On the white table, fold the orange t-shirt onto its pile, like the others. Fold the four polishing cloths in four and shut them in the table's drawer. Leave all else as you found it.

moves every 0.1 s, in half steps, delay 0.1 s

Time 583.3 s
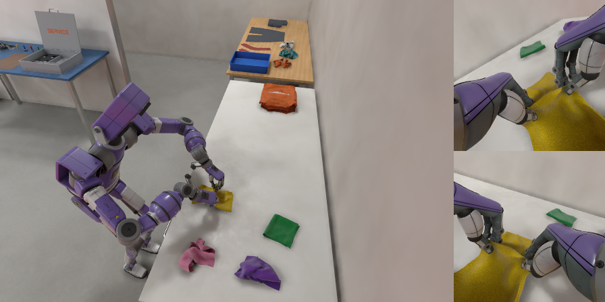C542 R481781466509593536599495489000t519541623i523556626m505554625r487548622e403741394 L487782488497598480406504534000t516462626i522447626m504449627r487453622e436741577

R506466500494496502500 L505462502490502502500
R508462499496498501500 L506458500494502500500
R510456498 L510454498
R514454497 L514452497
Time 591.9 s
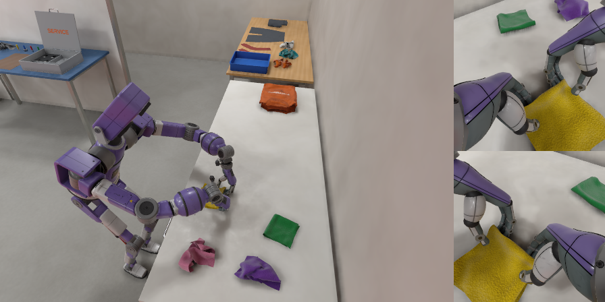C542 R489787464460584536591541507031t515524624i521569625m504569625r487569621e418734413 L494787488449585486420460544031t515476624i521430625m504431625r488430622e447741559

hold
R504500499 L504498499499500498500
R508498499499502498500 L508498499
R514496497499502496500r500502501 L512496498499498496500
R516496498498502494500 L516496496499498492500
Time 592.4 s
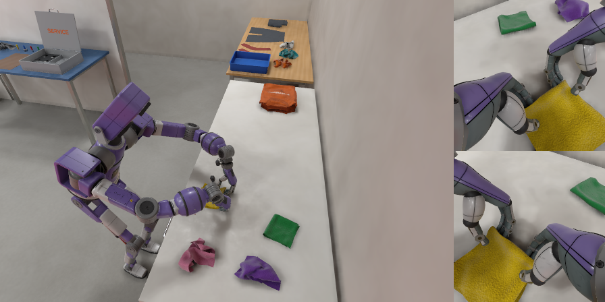C542 R490786464461585536592540506030t515524624i521569625m504569625r487571622e418733414 L496786487451586486419461544031t515476624i521430625m504431625r488430622e448740559

R518492498497502492500r500499500 L518492498498498490500
R518490498497502492500 L518490498498498490500
R518490496499502492500 L516488498498498490500
R516488496498502490500 L516488496498498490500
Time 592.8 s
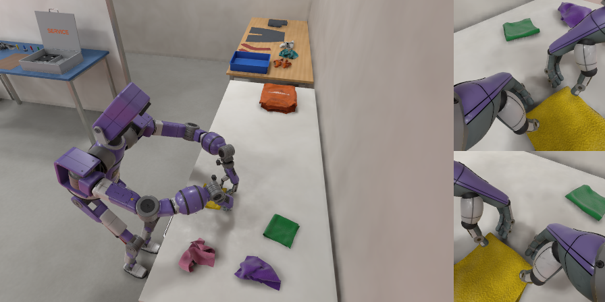C542 R495784463466587535594535504030t515524624i521569625m504569625r487570622e419732415 L500784487457589484416467543030t515476624i521430625m504431625r488430622e448740559

R514486497498504490500 L514486497497496491500
R512484498498504490500 L512484498497496492500
R512484498498504490500 L513484500499498492500
R510482498498502490500 L512482498498498490500
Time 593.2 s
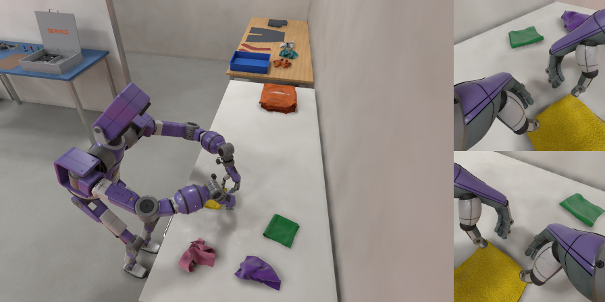C542 R498781463474590535596527502030t515524624i521569625m504569625r487570622e419731413 L503781486463591482413473542030t515476624i521430625m504431625r488430622e448739559

R508482499497502492500 L508482497498498490500
R506484498498502494500 L506484500499498492500
R504488499500502494500 L504488500498498494500
R502492499500502496500 L502492499
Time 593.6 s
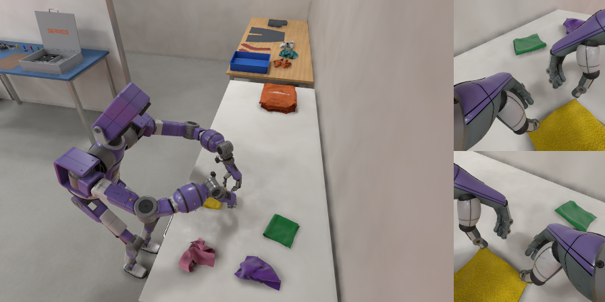C542 R499778462479592534597522500030t515524624i521569625m504569625r487570622e418730411 L505778486469593480411479541030t515476624i521430625m504431625r488430622e448738561

R500496500 L500496500
hold
hold
hold
R498494494497502499500t500495500i500505500m500505500r500505500 L497496497500502496500t500505500i500495500m500495500r500495500
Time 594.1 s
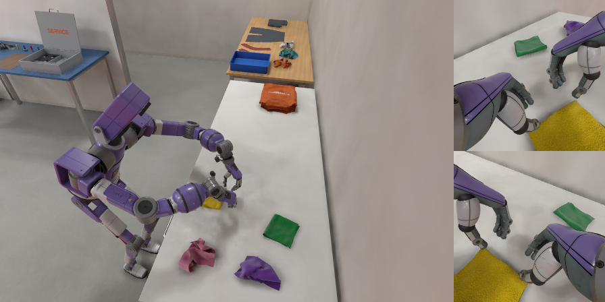C542 R499777462480592534598522499030t515524624i521569625m504569625r487570622e418730411 L505777486470593480411480541030t515476624i521430625m504431625r488430622e448738561

R495488487494504496500 L495488493500504494500
R490480478493506494500 L493480492500506489500t500504500
R486474473490506491500 L491472488501508485500
R481468466488508490500 L488468485500510483500
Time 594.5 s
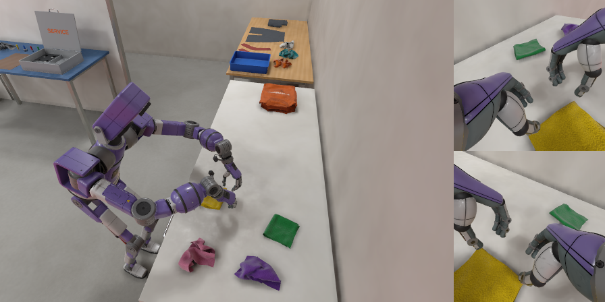C542 R498774459484594531598518495040t515520624i521574625m504574625r487575622e416728405 L504774484475595481411485544040t515480624i521426625m504426625r488425622e447738562

R480466463487510488500 L486466484499512481500
R477468461485510488500 L484468485499512481500e499488513
R475472462485508488500 L484470485499512481500
R475476462485510488500 L483472483499514481500
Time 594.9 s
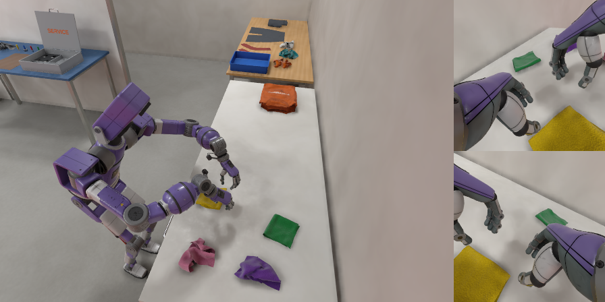C542 R494768451495598522599508487040t515519624i521574625m504574625r487575622e411724396 L501768481487598483414497551040t515480624i521425625m504426625r488425622e447736565

R475478462486510490500 L483474483499514481500
R475484462489510493500 L486478484499516485500
R474488465491510499500 L486480484499520492500
R474490465492508501500 L486480484498522494500
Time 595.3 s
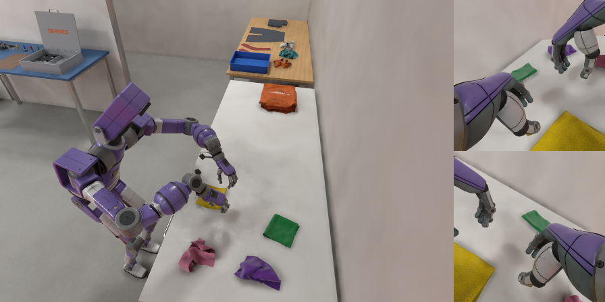C542 R489764442503599513598500479040t515519624i521574625m504574625r487575622e407722390 L498762478497599483421508561040t515480624i521425625m504426625r488425622e447735565

R472490465492508503500 L483482483499524496500
R472492465492510503500 L484484485499522496500
R470492466492510503500 L483484483499524496500
R469492469492508503500 L481486483500524496500
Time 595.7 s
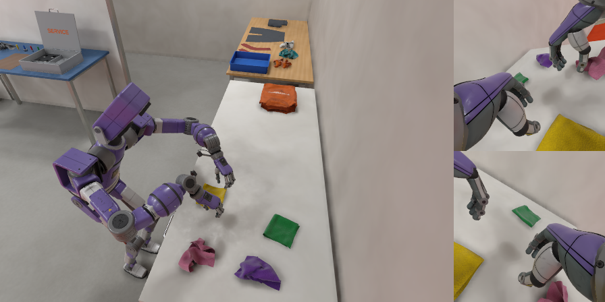C542 R483762435502600507596500473040t515519624i521574625m504574625r487575622e403720385 L495758474498598483433511573040t515480624i521425625m504426625r488425622e447734565

R469494467492508503500 L482488485500522496500
R470496471492508503500 L484492487499520498500
R474498475495508504500 L485494488499518498500
R480500482497506503500 L488496492499514498500
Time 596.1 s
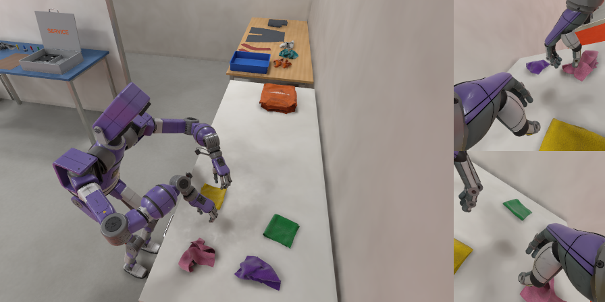C542 R476760428501600502594500467040t515519624i521574625m504574625r487575622e399719381 L491756471497599483446513583040t515480624i521425625m504426625r488425622e448734563

R487500488496504501500 L492498495499510498500
R492500495 L497498497
R497500499
L500500500
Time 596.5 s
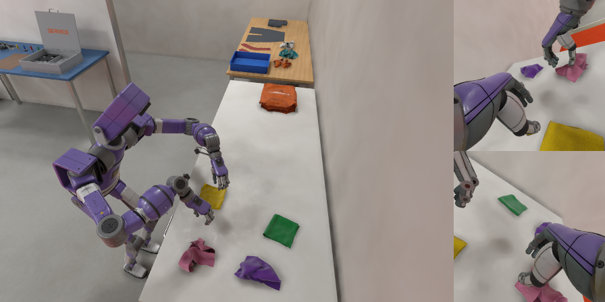C542 R473760426500600500593500464040t515519624i521574625m504574625r487575622e397719380 L490755470498598483451514586040t515480624i521425625m504426625r488425622e448734563

hold
R501500502t500498500i500502500m500502500r500502500
R505500509 L500500506502496499500
R511502517501500502500 L502500516502494499500
R517506528501500504500 L502500529504490499500
